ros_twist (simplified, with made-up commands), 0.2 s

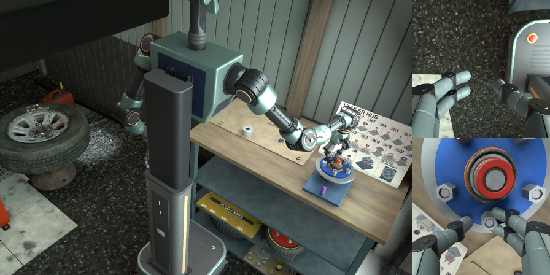R 511 -511 979, 0 1 -100, -79 61 1, 24, tips 0 -20 146, 12 22 147, -12 20 147. L 104 330 659, -2 12 -99, -8 -99 -12, 30, tips 0 24 145, 12 -23 147, -12 -23 147. Base. Camera -889 -731 2028, 64 45 -62, 61 -79 6

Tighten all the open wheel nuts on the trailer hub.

right_twist: {linear: {x: 0.007, y: -0.014, z: -0.003}, angular: {x: -0.02, y: 0.02, z: 0.20}}
right_gripper: {position: 0.022}
right_thumb: {thumb_x: 0.000, thumb_y: 0.000, thumb_z: 0.000}
right_index: {index_x: 0.000, index_y: -0.007, index_z: -0.005}
right_middle: {middle_x: 0.000, middle_y: 0.000, middle_z: 0.000}
left_twist: {linear: {x: 0.000, y: 0.000, z: 0.000}, angular: {x: 0.00, y: 0.00, z: 0.00}}
left_gripper: {position: 0.030}
left_thumb: {thumb_x: 0.000, thumb_y: 0.000, thumb_z: 0.000}
left_index: {index_x: 0.000, index_y: 0.000, index_z: 0.000}
left_middle: {middle_x: 0.000, middle_y: 0.000, middle_z: 0.000}
cmd_vel: {linear: {x: 0.000, y: 0.000}, angular: {z: 0.00}}
